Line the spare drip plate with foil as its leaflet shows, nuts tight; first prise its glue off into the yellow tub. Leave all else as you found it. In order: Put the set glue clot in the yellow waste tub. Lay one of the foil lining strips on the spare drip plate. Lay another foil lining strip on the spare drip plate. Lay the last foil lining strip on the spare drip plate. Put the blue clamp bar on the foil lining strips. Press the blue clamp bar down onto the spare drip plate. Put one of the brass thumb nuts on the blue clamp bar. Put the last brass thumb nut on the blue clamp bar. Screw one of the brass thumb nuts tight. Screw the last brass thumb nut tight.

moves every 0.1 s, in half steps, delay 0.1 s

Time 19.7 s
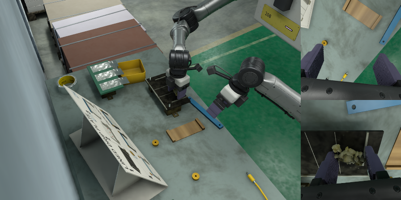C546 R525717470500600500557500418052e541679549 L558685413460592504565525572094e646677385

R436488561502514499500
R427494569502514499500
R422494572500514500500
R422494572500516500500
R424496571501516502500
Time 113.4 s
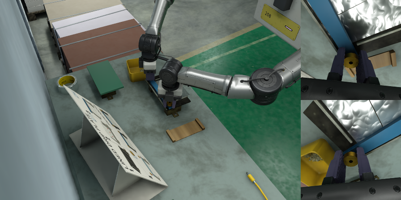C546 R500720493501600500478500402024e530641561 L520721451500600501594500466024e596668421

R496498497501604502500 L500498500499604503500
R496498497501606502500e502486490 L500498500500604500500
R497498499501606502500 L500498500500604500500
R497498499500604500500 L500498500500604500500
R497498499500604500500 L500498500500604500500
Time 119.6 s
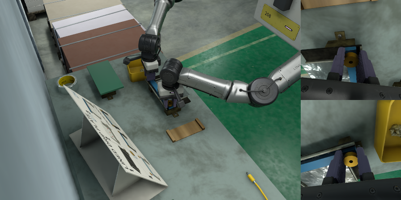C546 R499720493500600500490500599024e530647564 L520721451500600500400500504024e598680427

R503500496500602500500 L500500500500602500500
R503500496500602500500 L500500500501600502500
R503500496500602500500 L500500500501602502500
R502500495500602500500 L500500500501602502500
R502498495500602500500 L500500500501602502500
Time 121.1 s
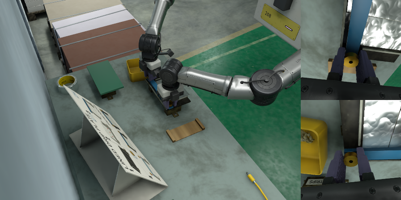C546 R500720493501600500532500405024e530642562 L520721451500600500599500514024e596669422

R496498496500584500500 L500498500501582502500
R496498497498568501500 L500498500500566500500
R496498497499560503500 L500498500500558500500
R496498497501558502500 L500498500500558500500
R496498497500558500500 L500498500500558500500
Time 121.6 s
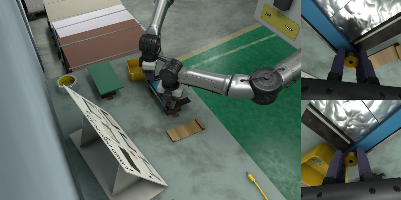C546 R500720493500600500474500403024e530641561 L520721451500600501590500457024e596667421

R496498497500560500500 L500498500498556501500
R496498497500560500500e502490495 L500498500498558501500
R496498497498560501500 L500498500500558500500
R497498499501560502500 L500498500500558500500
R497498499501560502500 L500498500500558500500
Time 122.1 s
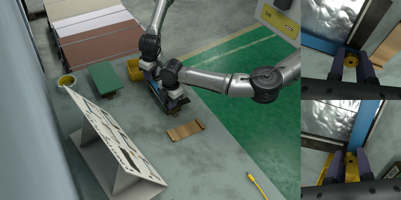C546 R500720493500600500426501433024e531639560 L520721451500600500553500415024e595665421

R497498499500560500500 L499498498500558500500
R497498499498556501500 L499498498500556500500
R497498499500536500500 L499498498500536500500
R497498499500514500500
hold
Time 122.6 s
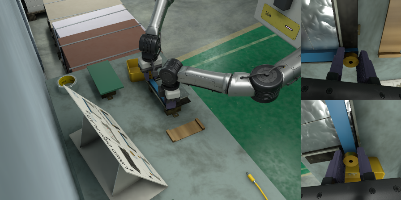C546 R500720493501600500407501463026e531639560 L520721451500600500519500402026e595664421

hold
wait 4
R497498499500502500510 L497498499500502500510
hold
hold
L499498498
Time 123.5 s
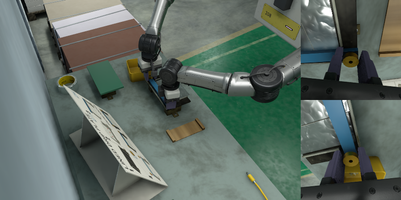C546 R499720493500600500407500464036e531639560 L520720451500600500518500402036e595664421

Le504508498
hold
R503496501 L500498500
R500486500 L498488501
R502476504499500503500 L505476497499500503500
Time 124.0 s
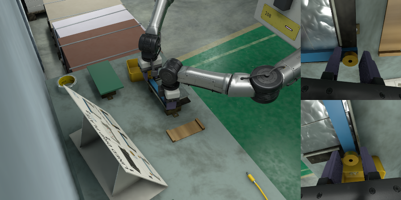C546 R500718493500600500407500465036e531638560 L520719451500600500518500402036e595665421

R505464515496500504500 L519462493499500507500
R511458532491498509540e499450556 L536456487500500513540
R517454552485500514540 L553456481499498521540
R522456567482500518540 L566458476498498523540
R526460574482500518540e511470617 L574458474497500526540
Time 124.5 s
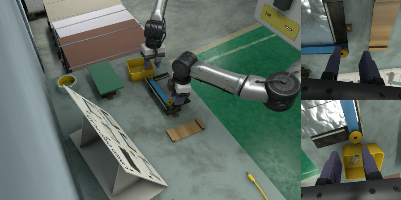C546 R503707504489599489407486465048e531625578 L531708446485599499519502402037e607661404

R526460574480498519532e517494630 L576458474496500529540
R525456577478498520500e526514639 L577456471496500529534
R524456575480500519500e535516634 L573458473498500528500
R524462571481500516500e541526618 L570460474499498525500
R517468556485500514500e538526595 L558466478499498521500
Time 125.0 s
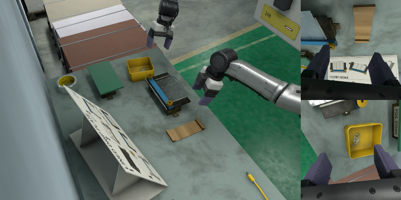C546 R510696524472592471412463469080e539628613 L551696439460591496519504402080e630658386

R511480539489500510500 L538478486498500514500
R504488522494500505500 L519488493500500509500
hold
L501500497500500500500
hold
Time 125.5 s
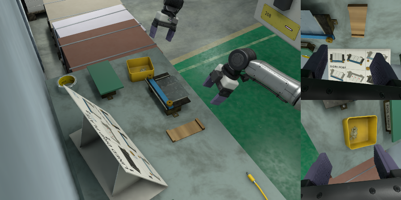C546 R512693530467588466414457471080e544630622 L556693437453588496518505402080e637657383

hold
hold
hold
R501502502 L501502502
hold
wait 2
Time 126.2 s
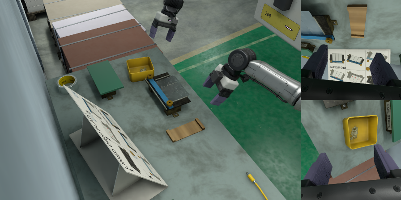C546 R512693530468588466414458471080e544630622 L557694437453588496518505402080e637657383

R500500500
hold
hold
hold
hold
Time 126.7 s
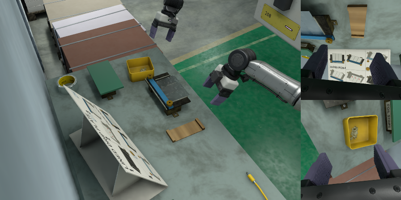C546 R512693530468588466414458471080e544630622 L557694437453588496518505402080e637657383

hold
hold
hold
hold
hold
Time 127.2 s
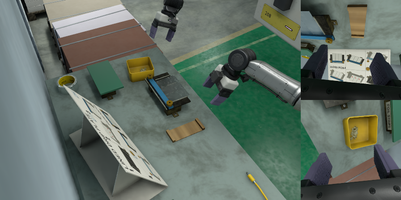C546 R512693530468588466414458471080e544630622 L557694437453588496518505402080e637657383

done
